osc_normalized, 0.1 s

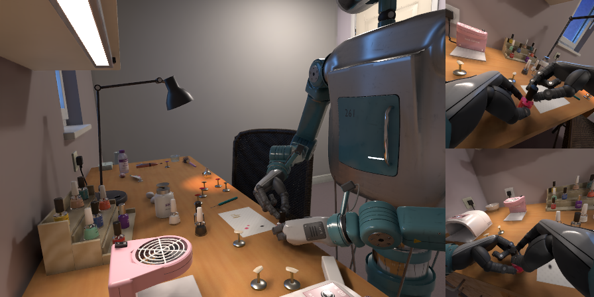R 379 -8 60, -4 79 -62, 100 5 1, 3, tips 13 33 123, 16 56 125, 7 45 63. L 377 7 21, 0 -88 -47, -100 0 0, 10, tips 15 -30 124, 16 -64 125, 7 -45 63. Camera 668 566 339, -25 -95 -17, -96 26 -5

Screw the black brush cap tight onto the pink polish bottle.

[-0.005, 0.002, 0.002, 0.001, 0.001, -0.046, 1.00, 0.000, 0.000, 0.000, 0.000, 0.000, 0.000, 0.000, 0.000, 0.000, 0.000, 0.000, 0.000, 0.000, 0.000, 0.000, 1.00, 0.000, 0.000, 0.000, 0.000, 0.000, 0.000, 0.000, 0.000, 0.000]
